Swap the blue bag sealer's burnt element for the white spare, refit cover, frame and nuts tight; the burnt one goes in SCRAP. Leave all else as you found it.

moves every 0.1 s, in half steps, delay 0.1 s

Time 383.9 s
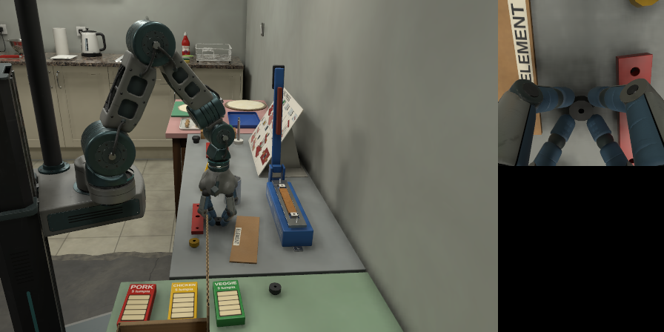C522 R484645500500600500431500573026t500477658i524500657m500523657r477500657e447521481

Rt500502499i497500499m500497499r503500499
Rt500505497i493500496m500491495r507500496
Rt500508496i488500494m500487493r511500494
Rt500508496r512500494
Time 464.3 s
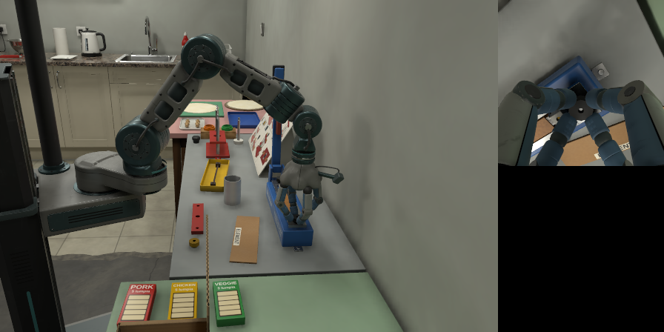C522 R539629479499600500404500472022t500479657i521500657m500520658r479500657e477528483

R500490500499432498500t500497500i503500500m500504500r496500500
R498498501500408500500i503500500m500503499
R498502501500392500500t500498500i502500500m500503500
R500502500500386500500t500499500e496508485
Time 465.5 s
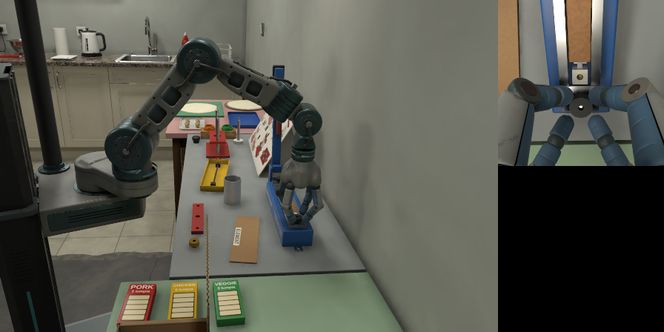C522 R539628479500600500583500444031t500475657i525500657m500525658r475500658e475529479

R498500501501386502500
R501500502500386500500
R501500502500384500500
R499498498500384500500
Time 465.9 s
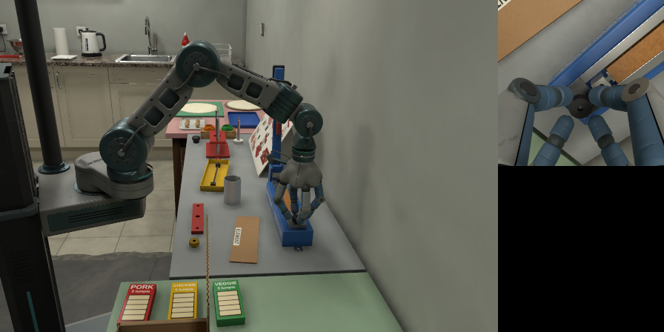C522 R539628480500600500596500526031t500475657i525500657m500525658r475500658e474531477

R500500500500386500500
R500500500500386500500e496510493
R500500500500384500500
R499500498500384500500
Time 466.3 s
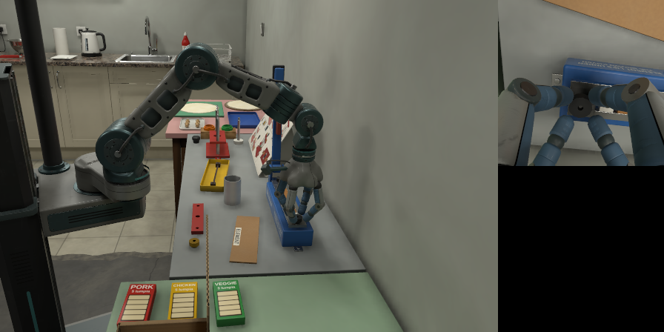C522 R539628479500600500543500590031t500475657i525500657m500525658r475500658e474532476

R501500502500386500500
R499500502500386500500
R498500501499390498500
R499506498499422498500
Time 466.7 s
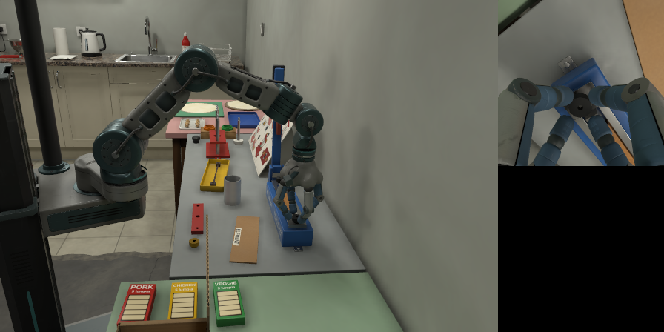C522 R539628480500600500461500592031t500475657i525500657m500525658r475500658e474533476

R500510500500456500500
R501508502500482500500
hold
R500498500500500500500
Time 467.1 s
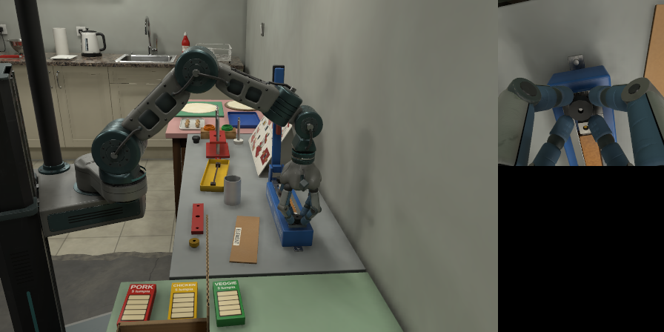C522 R539629480500600500435500576031t500475657i525500657m500525658r475500658e474534476

hold
hold
R500500500
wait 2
R500502500
hold
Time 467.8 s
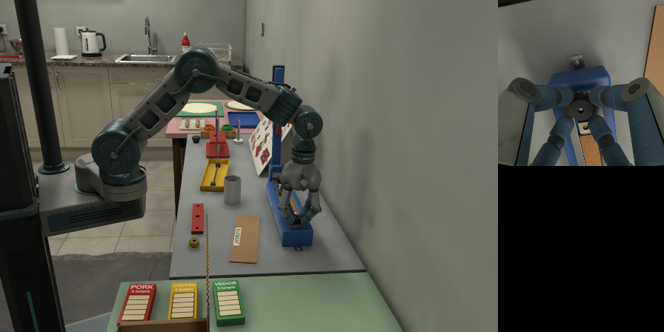C522 R539629480500600500435500576031t500475657i525500657m500525658r475500658e474534475

hold
hold
R500498500500506500500t500505500i496500501m500494500r505500500e497504497
R500498500500518500500e497504497
